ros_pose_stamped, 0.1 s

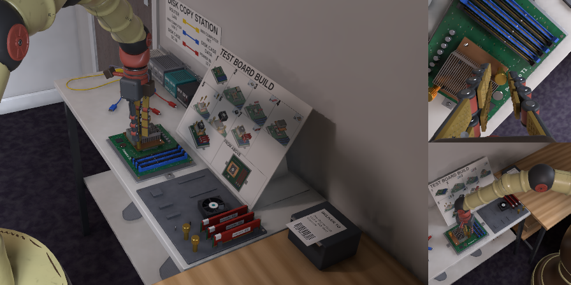R 585 504 77, 0 0 -100, -82 -58 0, 23. Camera 42 -562 830, 51 67 -55, 81 -58 4
pose: {position: {x: 0.5848, y: 0.5043, z: 0.0770}, orientation: {x: -0.888, y: 0.460, z: 0.000, w: 0.001}}
gripper: {position: 0.0230}

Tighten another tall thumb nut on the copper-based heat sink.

pose: {position: {x: 0.5842, y: 0.5039, z: 0.0767}, orientation: {x: -0.980, y: 0.198, z: 0.000, w: 0.000}}
